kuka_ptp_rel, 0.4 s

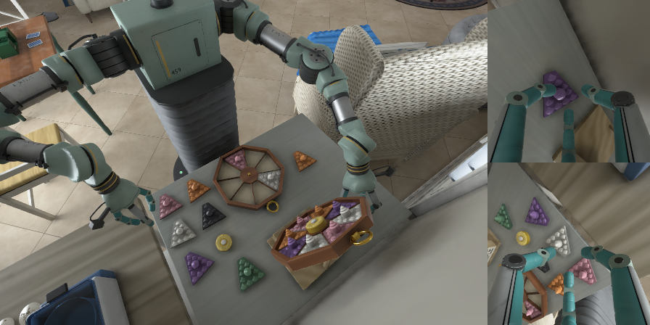R joints 113 74 -123 125 -125 70 21, 452 -352 133, 36 9 -93, -90 -24 -38, 46, tips 0 -31 146, 26 15 146, -27 16 147. L joints 84 20 -106 41 -108 51 14, 782 245 62, 53 -1 -85, 85 -2 53, 46, tips 0 31 147, 27 -15 146, -27 -16 147. Torso joints 359. Base. Camera 792 -199 763, -45 26 -85, 55 83 -3

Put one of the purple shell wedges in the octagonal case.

R: GRIP(46.5)
L: PTP_REL {A1 -1.30, A2 -0.68, A3 0.35, A4 -1.59, A5 0.26, A6 -1.00, A7 -0.47}
L: GRIP(37.4)
L: SET_thumb({thumb_x 0.0, thumb_y -5.2, thumb_z 0.0})
L: SET_index({index_x -3.7, index_y 1.8, index_z 0.1})
L: SET_middle({middle_x 4.0, middle_y 3.0, middle_z 0.7})
